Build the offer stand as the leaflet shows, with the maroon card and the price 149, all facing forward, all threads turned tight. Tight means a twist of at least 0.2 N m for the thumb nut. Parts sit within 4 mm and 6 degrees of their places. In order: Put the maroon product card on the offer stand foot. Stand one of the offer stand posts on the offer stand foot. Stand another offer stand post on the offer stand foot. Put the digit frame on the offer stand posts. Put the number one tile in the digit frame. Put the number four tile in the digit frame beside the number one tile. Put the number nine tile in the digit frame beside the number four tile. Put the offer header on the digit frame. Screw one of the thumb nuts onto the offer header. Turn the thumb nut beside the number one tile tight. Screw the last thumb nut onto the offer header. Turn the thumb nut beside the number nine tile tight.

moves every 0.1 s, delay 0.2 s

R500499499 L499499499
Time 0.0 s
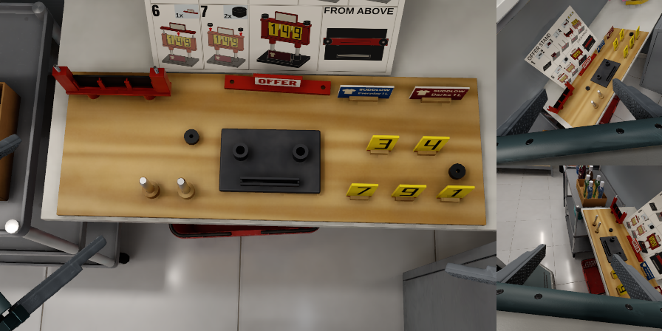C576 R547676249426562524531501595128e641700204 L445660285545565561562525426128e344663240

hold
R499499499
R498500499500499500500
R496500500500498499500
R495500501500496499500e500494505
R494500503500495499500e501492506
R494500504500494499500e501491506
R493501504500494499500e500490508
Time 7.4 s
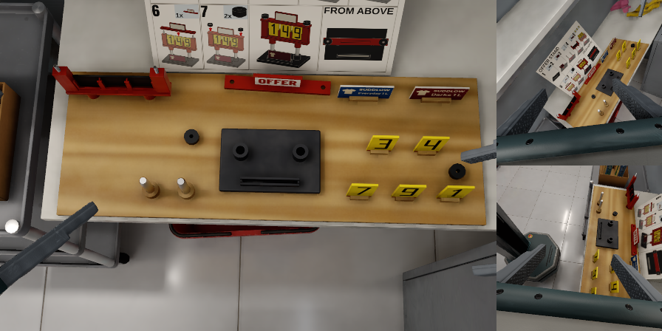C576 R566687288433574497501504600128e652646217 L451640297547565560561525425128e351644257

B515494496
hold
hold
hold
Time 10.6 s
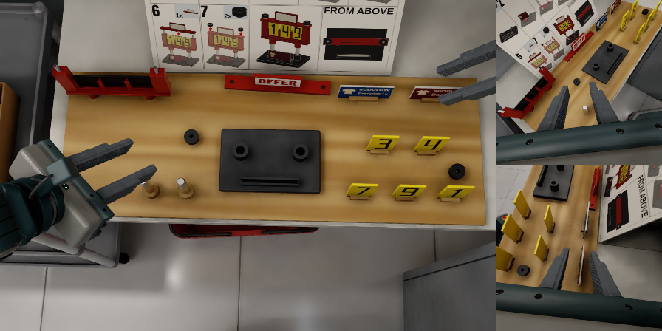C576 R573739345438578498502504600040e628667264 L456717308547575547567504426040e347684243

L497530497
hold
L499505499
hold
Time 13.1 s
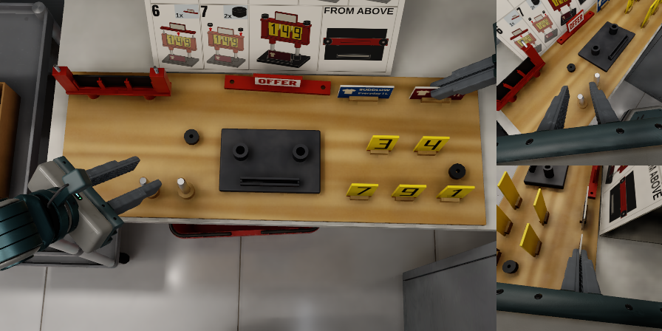C576 R573748346438579498503505600002e624672265 L454732307547577544569500427040e347688239

hold
R498486499
R495473498501500500500
R486464493
R475462486
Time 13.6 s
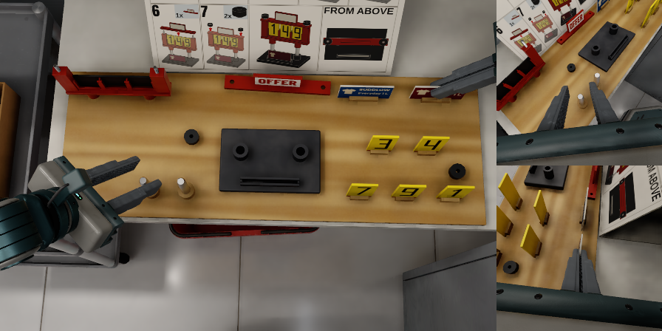C576 R572745346438579498503505600002e625671265 L454732307547577544569500427040e347688239

R460463478501500500500
R449467472e513482491
R441472467501500500500
R437477464
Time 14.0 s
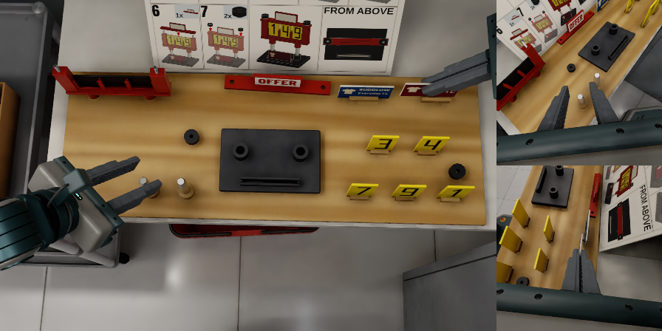C576 R562734341439579499503503600002e630665262 L455732307547576544569500427040e347688239

R435482463
R434486462
R434490462501500501500
R433495462e488498513
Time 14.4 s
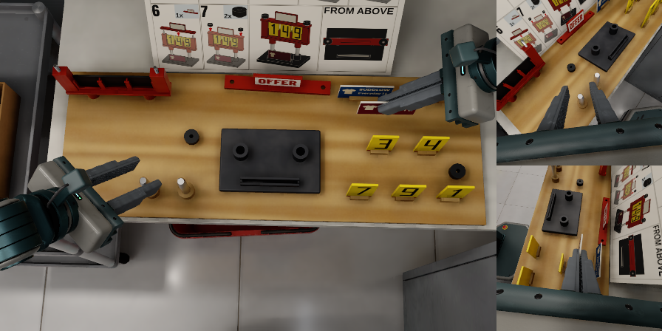C576 R541728330439579500503503600002e632661261 L454732307547577544569500427040e347688239

R433500462e483500517
R433505462501499501500e479502520
R436512463
R439518465501500501500
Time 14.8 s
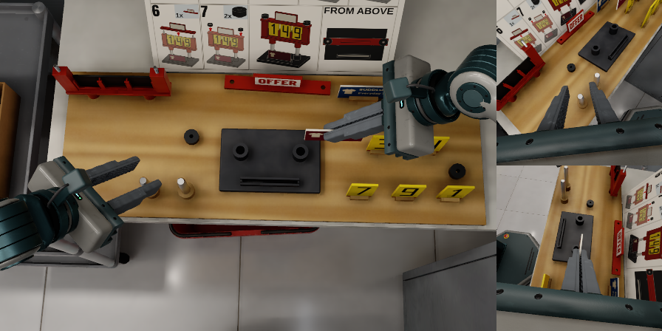C576 R523727320439579501504502600002e629660264 L454732307547577544569500427040e347689239

R451524471501500501500
R465527478
R480521487
hold
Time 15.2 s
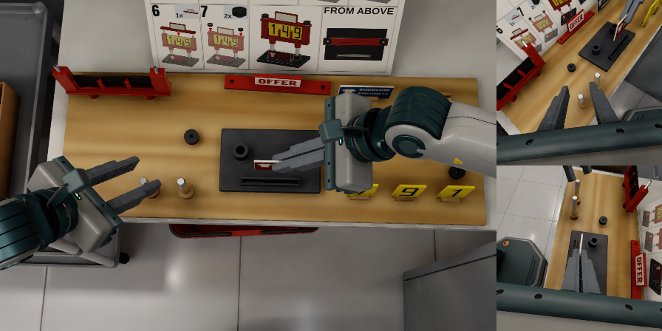C576 R504733310439579501503501600002e621663271 L454732307547576544569500427040e347688239

hold
hold
hold
hold
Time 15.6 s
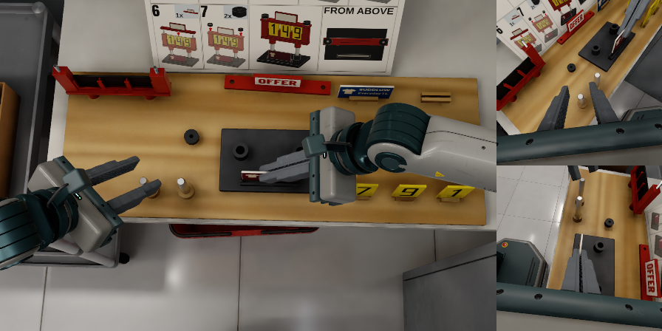C576 R501738308438579501503501600002e618667272 L454732307547576544569500427040e347688239

hold
hold
R501500499
hold
hold
R501499499
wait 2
R501502499501500500500
R500505498501501499500
R500508498
R500508498
